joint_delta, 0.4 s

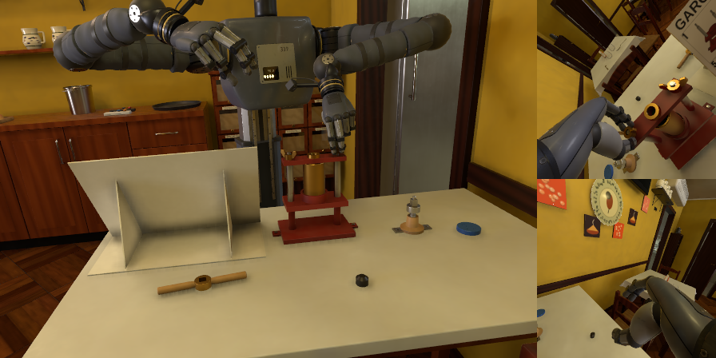R joints 108 81 -96 117 -83 36 -147, 526 -249 434, 21 54 -81, 93 15 34, 59, tips 15 10 124, 24 84 125, 6 84 125, -10 40 66, -22 39 60. L joints 93 27 -106 131 42 -79 84, 423 23 229, 10 11 -99, -90 44 -4, 17, tips 15 -30 124, 24 -61 126, 5 -62 125, -10 -43 56, -22 -42 51. Torso joints 739. Camera 1201 -457 465, -89 33 -33, 37 93 -6

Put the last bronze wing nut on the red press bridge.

R500500500500500500500499t500500500i500500500m500500500r500500500l500500500 L500500500500500500500515t500506500i499490499m501493501r500502504l500502504
